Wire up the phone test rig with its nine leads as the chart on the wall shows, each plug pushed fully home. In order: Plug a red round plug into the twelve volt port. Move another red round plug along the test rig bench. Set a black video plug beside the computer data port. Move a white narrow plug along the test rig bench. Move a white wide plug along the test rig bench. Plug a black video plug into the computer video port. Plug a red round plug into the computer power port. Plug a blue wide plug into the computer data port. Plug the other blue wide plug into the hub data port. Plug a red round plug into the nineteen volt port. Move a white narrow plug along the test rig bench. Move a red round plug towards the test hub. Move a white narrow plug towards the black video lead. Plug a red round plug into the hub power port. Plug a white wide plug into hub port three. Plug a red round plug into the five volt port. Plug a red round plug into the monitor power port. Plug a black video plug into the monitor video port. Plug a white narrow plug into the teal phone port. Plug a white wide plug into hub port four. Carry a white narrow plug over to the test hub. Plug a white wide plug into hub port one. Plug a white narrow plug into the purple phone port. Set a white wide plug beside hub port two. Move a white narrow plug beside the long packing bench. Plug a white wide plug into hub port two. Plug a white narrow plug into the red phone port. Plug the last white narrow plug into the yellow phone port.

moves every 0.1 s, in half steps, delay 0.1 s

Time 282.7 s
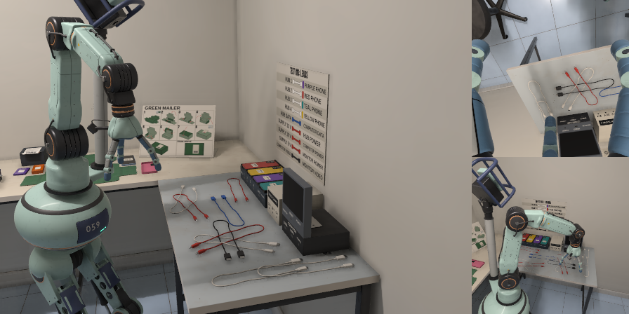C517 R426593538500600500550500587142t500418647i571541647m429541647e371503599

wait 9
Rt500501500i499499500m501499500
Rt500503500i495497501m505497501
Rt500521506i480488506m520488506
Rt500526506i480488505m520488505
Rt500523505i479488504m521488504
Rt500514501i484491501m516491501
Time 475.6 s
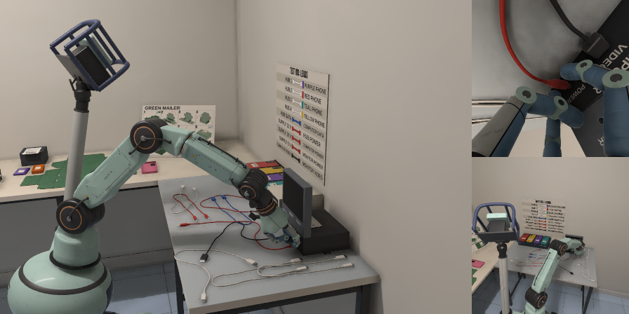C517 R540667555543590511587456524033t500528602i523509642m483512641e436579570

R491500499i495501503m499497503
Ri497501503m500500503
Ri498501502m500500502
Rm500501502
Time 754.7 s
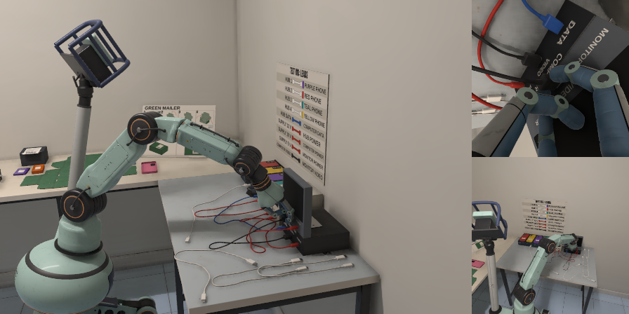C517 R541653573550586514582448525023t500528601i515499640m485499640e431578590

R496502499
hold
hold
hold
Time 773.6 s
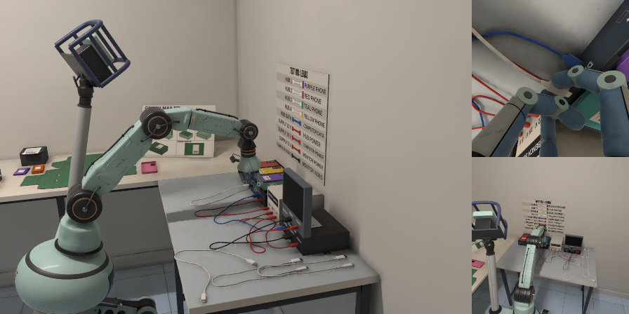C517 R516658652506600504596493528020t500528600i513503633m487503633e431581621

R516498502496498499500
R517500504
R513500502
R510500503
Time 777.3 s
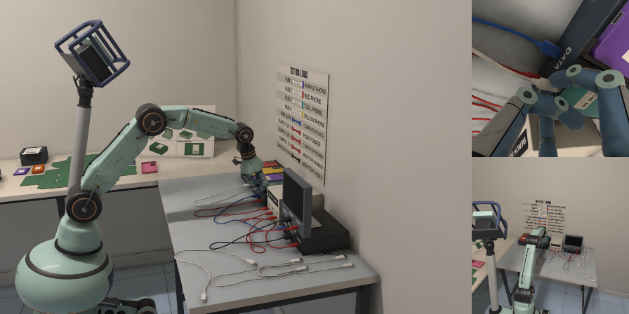C517 R523658654524596514593473525020t500528600i512501633m487500632e428577619

R504500501498500499500
R503500502482500494500
R502500504475500494500
R502500504475500494500
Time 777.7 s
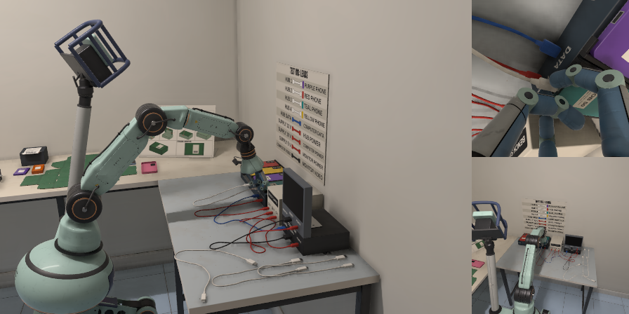C517 R523658654526596506592473528020t500528600i513501633m487500632e428578621

R503502502490500497500
R504500501504500501500
R504500498510500503500
R503500500513500502500
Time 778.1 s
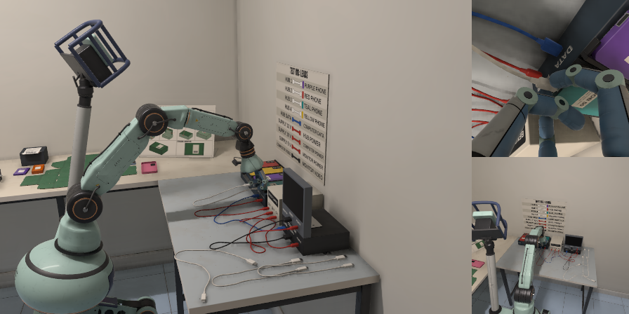C517 R524658653527596505592473528020t500528600i513501633m488500632e428578621

hold
hold
hold
R500500500
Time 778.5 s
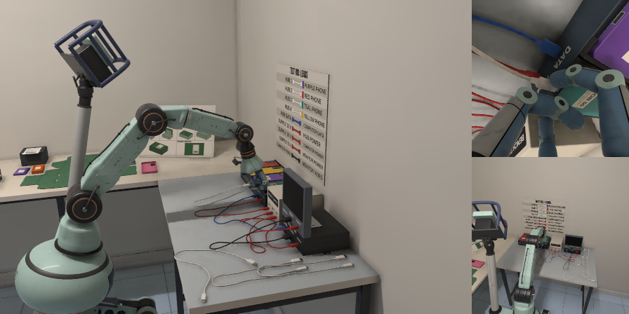C517 R524658654526596508592472527020t500528600i513501633m487500632e428578620

R498500499
hold
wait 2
Ri509506501m490507503
Rt500500501i513512508m487512508
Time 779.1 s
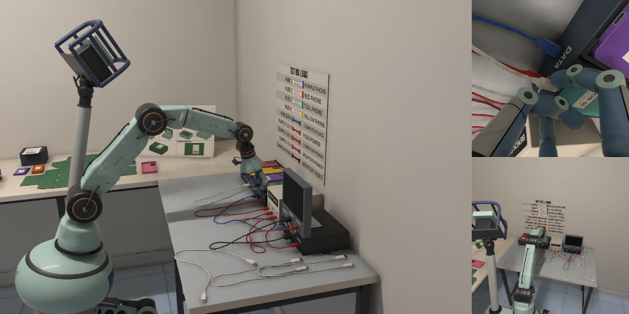C517 R523658653526596508592472527020t500528600i513502633m488501632e428577620

R500500500t500500502i512514508m488514508
Ri503506505m496508506
Ri500504504m499505504
Ri497502504m502502504
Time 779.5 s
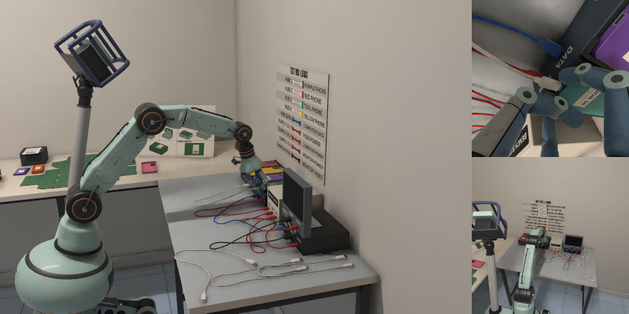C517 R523657653527596508592472527030t500528602i519509638m482509637e427577620

Rt500500498i496501503m503501503
Ri497501503m503500503
R503508502i501502504m500500504
Ri508503505m495502505
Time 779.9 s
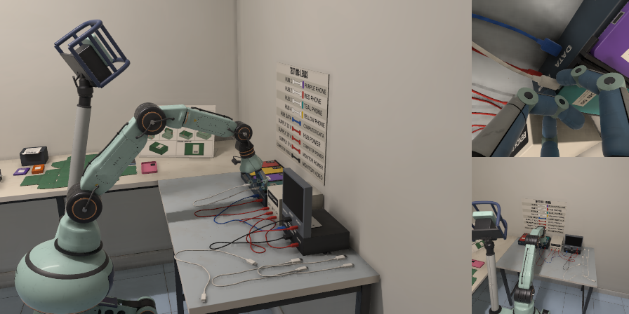C517 R523657653527596508592472527024t500528600i514508640m486507639e427577620

Ri515505506m489505506
Rt500500501i519506505m483509506
R502508501500500503500t500500502i519504505
R496508499498500506500i520503505m482508506
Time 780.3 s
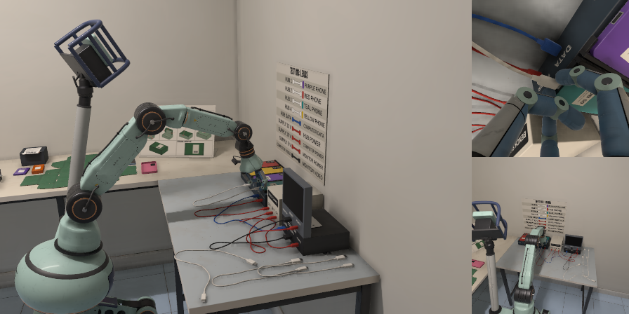C517 R523656653527596509592472527026t500528601i517507642m484507641e427577620

R490508497496500509500i518506504m482508505
R477506494495502514500i514508502m480505505
R471504489496506519500i499505499m481504503
R471498492496504517500i489500498m498500500
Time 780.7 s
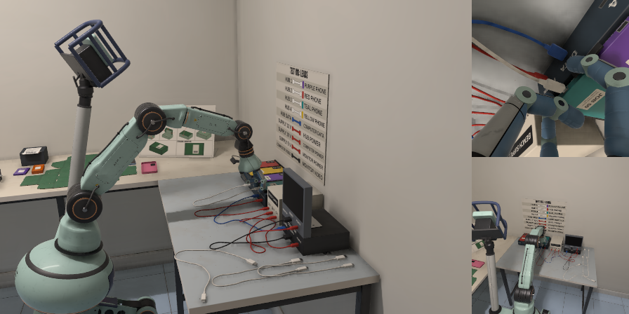C517 R519657652519598506594480526052t500528602i535513646m467513646e427577620

R481498496496502512500i486497500m511498500
R491500499m513498500
Ri493498501m512498500
R500500500i495499501m509498500
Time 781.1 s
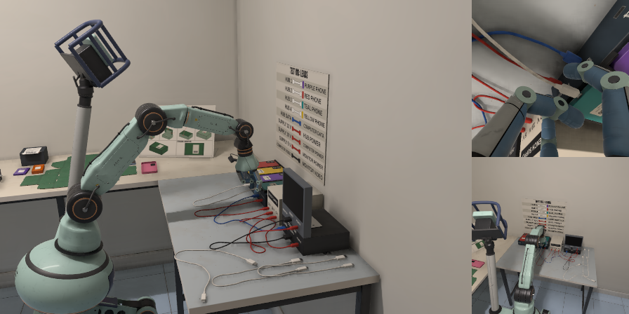C517 R515657651513599504596487525038t500528602i522511645m475512646e428577620

R498496499
R497494498500500497500
R497494498
hold
